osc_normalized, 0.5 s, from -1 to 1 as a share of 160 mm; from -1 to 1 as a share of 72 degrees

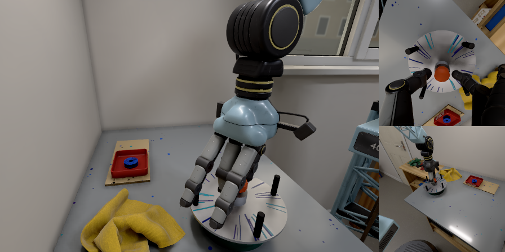R 576 -146 108, 0 0 -100, 95 31 0, 48, tips 0 -37 176, 30 125 157, 0 34 178, -30 125 157. Camera 836 87 361, -47 -79 -38, -87 50 3

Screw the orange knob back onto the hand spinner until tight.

[-0.001, -0.001, 0.003, -0.002, -0.001, 0.716, 0.37, 0.000, 0.000, 0.000, 0.000, 0.000, 0.000, 0.000, 0.000, 0.000, 0.000, 0.000, 0.000]
